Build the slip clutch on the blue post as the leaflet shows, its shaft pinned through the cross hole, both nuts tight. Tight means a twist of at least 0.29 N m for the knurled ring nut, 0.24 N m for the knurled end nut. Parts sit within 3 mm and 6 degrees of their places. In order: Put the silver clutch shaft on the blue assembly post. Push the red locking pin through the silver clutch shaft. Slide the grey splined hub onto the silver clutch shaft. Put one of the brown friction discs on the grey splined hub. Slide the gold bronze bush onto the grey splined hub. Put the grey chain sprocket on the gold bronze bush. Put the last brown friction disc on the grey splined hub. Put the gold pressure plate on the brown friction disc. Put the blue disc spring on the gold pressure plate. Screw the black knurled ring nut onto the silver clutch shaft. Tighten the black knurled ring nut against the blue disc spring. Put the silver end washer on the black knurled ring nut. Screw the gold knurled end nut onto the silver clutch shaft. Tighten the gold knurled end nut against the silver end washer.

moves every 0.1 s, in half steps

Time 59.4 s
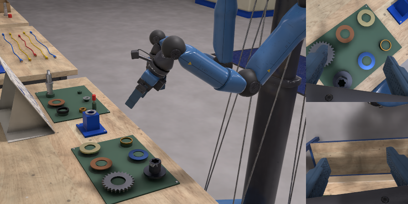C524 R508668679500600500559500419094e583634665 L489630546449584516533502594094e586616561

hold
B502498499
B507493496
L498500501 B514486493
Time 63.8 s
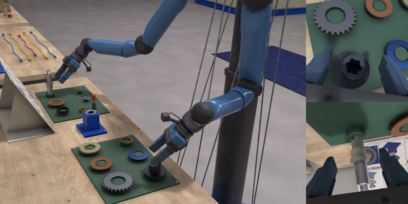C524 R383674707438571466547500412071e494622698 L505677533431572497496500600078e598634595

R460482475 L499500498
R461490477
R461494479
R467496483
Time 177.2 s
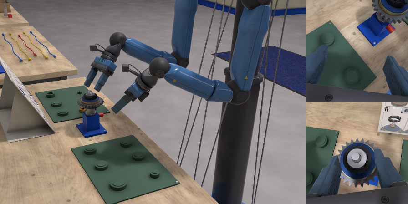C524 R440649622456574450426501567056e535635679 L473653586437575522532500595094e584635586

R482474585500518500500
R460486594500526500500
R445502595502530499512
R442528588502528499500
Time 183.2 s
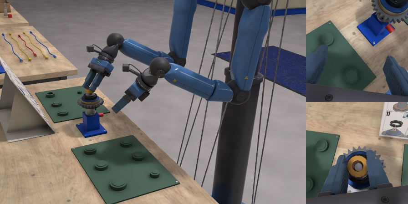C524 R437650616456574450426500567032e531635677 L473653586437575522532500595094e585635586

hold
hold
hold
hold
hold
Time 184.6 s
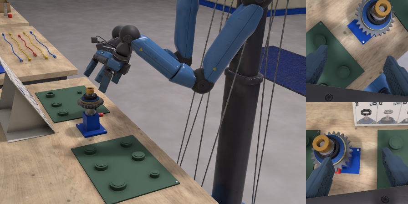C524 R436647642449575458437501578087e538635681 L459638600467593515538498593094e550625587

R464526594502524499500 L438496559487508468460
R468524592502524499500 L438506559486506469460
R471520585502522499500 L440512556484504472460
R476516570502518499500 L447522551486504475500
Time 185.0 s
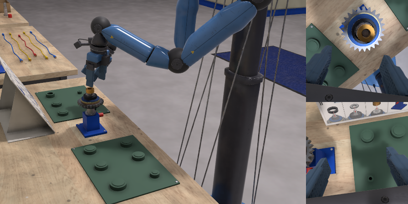C524 R430651659444576467450501587094e538635680 L447640611489599506541499591081e528609596

R481512550502512499500 L456530541488504481467
R491506525 L472534526493502488500
R499500507 L485536512498500494500
R502500499500502500500 L494538502
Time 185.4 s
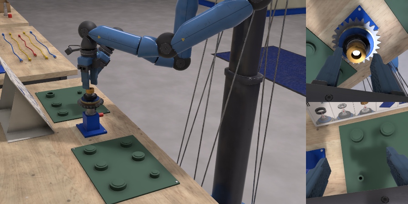C524 R427653666442576470455501589094e537635680 L439648618501600500542500591048e517596602

L499534498
L502522499
hold
L498502501
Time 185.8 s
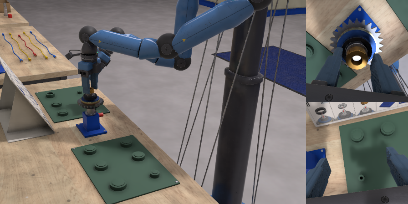C524 R428653666442576470455501589094e537635680 L440652618500600501542499591048e518597602

hold
L500500500
L502500499498500501460
L502500499498500501460
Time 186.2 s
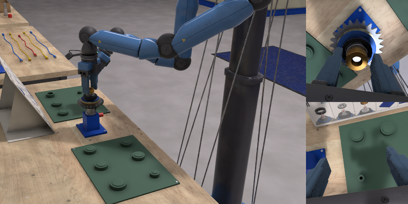C524 R428653666442576470455501589094e537635680 L439652618500600500542500591048e518597602

L500500500500500500460
hold
L500498500500500500460
L502498499500500500466
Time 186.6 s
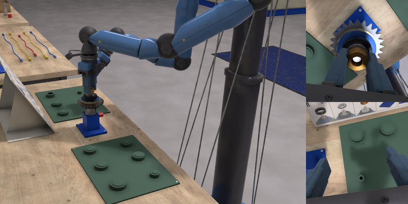C524 R428653666442576470455501589094e537635680 L439652618500600500542500591033e518597602

hold
hold
hold
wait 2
L500500500500550500500
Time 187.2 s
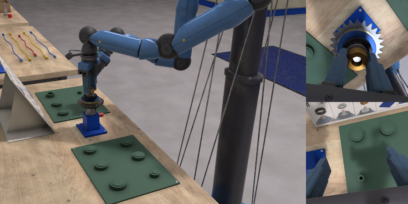C524 R428653666442576470455501589094e537635680 L439652618500600500547500588033e518597602

L500500500500600500500
L502500499500616500500
L500500500500616500500
L500500500500616500500
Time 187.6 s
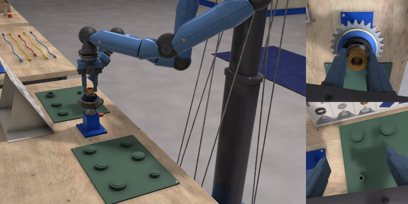C524 R428653666442576470455501589094e537635680 L439652618500600500595500530033e518597602

L502500499500616500500
L502498499500616500500
L500498500500616500500
L500498500500618500500
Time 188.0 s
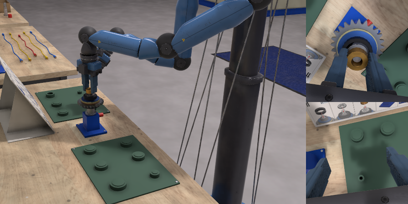C524 R428653666442576470455501589094e537635680 L439652618500600500577500436033e518597602

L503498501500618500500
L503498501500616500500
L500498500500616500500
L500498500500616500500
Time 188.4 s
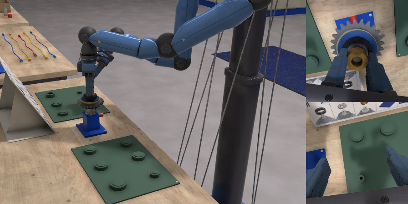C524 R428653666442576470455501589094e537635680 L439652618500600500497500400033e518596602

L502498499500616500500
L502498499500616500500
L500498500500618500500
L500498500500618500500
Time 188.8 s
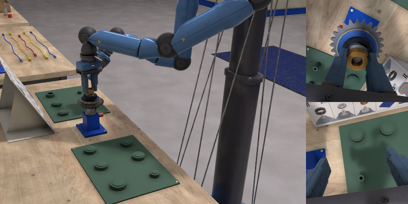C524 R428653666442576470455501589094e537635680 L439652618500600500420500440033e518596602

L502498499500616500500
L502498499500616500500
L500498500500616500500
L501498502500616500500
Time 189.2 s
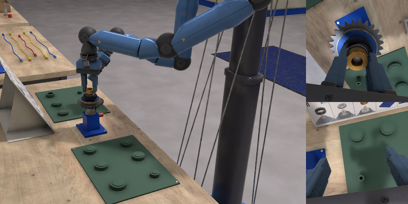C524 R428653666442576470455501589094e537635680 L439653618500600500403500525033e518596602

L503498501500616500500
L502498499500618500500
L500498500502614499511
L500498500500600500500
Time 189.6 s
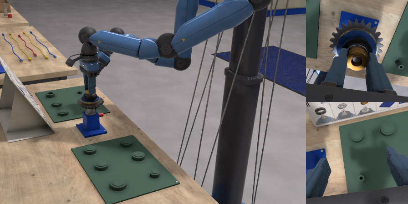C524 R428653666442576470455501589094e537635680 L439653618500600500448500586033e518597602

L502498499500580500500
L503500501500546500500
hold
L500500500
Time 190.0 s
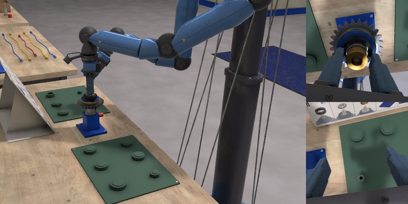C524 R428653666442576470455501589094e537635680 L439652618500600500484500599044e518597602

hold
hold
hold
L500500500500450500500
L500500500500400500500
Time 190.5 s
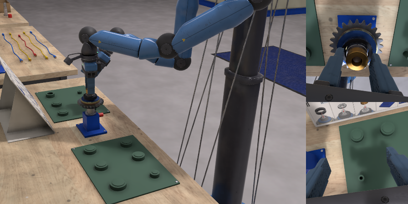C524 R428653666442576470455501589094e537635680 L439653618500600500458500591044e518597602

L500500500500386500500
L500500500500384500500
L500500500500384500500
L502498499500384500500
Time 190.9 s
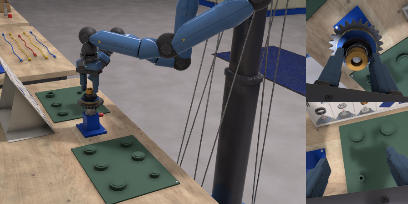C524 R428653666442576470455501589094e537635680 L439653618500600500406500535044e518596602

L502498499500384500500
L500500500500384500500
L500500500500384500500
L500500500500384500500
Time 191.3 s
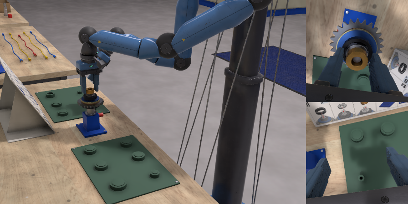C524 R428653666442576470455501589094e537635680 L439653618500600500420500440044e518596602

L500500500500384500500
L500498500500384500500
L500498500500384500500
L502500499500384500500
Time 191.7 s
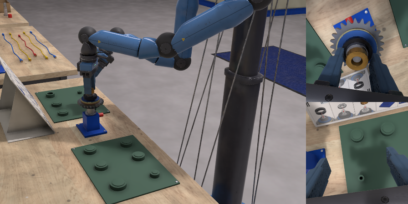C524 R428653666442576470455501589094e537635680 L439653618500600500497500400044e517596602

L502500499500384500500
L500498500500382500500
L500498500501382502500
L500500500501384502500
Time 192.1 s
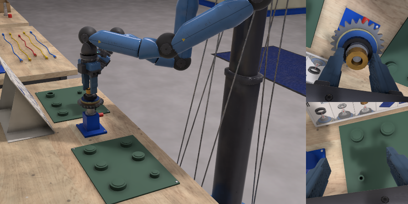C524 R428653666442576470455501589094e537635680 L439653618500600500577500436044e518596602

L500500500500384500500
L500500500500384500500
L501500502500384500500
L501500502500384500500
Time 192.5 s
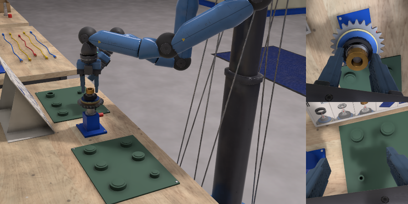C524 R428653666442576470455501589094e537635680 L439653618500600500600500508044e518596602

L500498500500384500500
L502498499500386500460
L502498499500400500460
L500500500500420500460
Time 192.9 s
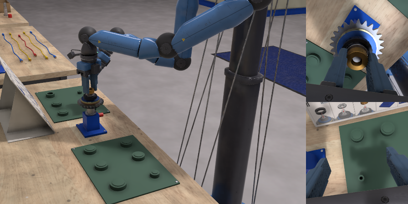C524 R428653666442576470455501589094e537635680 L439652618500600500554500584033e518596602

L500500500501454502466
hold
hold
hold
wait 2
